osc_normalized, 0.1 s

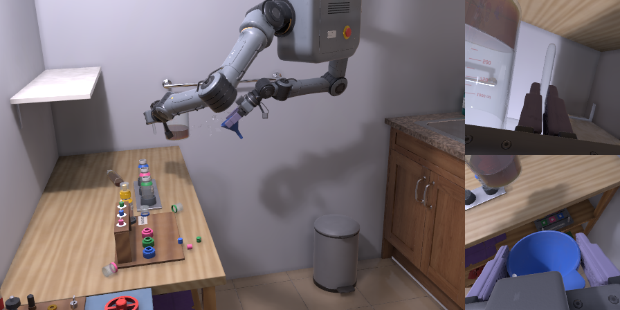R 372 106 216, 54 51 -67, 68 -73 0, 88. L 516 402 260, 87 -34 -36, 33 94 -9, 9. Base. Camera -1061 1487 717, 68 -66 -31, -70 -71 -3

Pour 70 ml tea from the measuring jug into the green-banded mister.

[0.000, 0.000, 0.000, 0.000, 0.000, 0.000, -0.81, 0.000, 0.000, 0.000, 0.000, 0.000, 0.000, 1.00, 0.053, 0.151, 0.095]
